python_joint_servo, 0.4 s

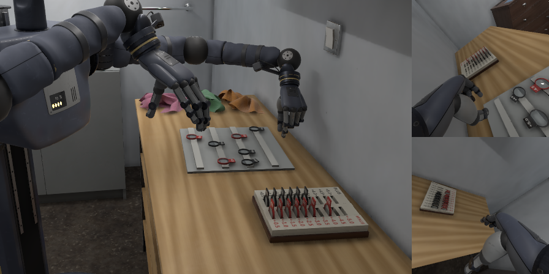R joints 107 40 -77 116 -104 97 -107, 496 -117 314, 0 0 -100, 100 0 0, 96, tips 15 -12 123, 21 106 124, 4 106 125, -13 107 122, -28 104 102. L joints 80 55 -78 56 120 -77 -63, 605 392 117, -8 -7 -99, -48 87 -2, 17, tips 14 -25 124, 15 -69 126, 6 -44 74, -10 -40 66, -22 -39 60. Torso joints 639. Base. Camera 854 -867 627, -34 86 -39, 93 38 3
right.servo_j([1.859, 0.696, -1.336, 2.018, -1.817, 1.687, -1.866])
right.gripper.move(0.096)
right.move_thumb(0.015, -0.012, 0.123)
right.move_index(0.021, 0.106, 0.124)
right.move_middle(0.004, 0.106, 0.125)
right.move_ring(-0.013, 0.107, 0.122)
right.move_little(-0.028, 0.104, 0.102)
left.servo_j([1.403, 0.962, -1.364, 0.976, 2.092, -1.340, -1.103])
left.gripper.move(0.017)
left.move_thumb(0.014, -0.025, 0.124)
left.move_index(0.015, -0.069, 0.126)
left.move_middle(0.006, -0.044, 0.074)
left.move_ring(-0.010, -0.040, 0.066)
left.move_little(-0.022, -0.039, 0.060)
torso.move(0.639)
base.move(0.000, 0.000, 0.000)

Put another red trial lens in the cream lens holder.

right.servo_j([1.859, 0.703, -1.335, 2.022, -1.816, 1.686, -1.869])
left.servo_j([1.405, 0.954, -1.363, 0.972, 2.090, -1.343, -1.103])
left.move_thumb(0.015, -0.025, 0.124)
left.move_middle(0.006, -0.043, 0.074)
left.move_ring(-0.010, -0.041, 0.065)
base.move(0.000, 0.000, 0.059)
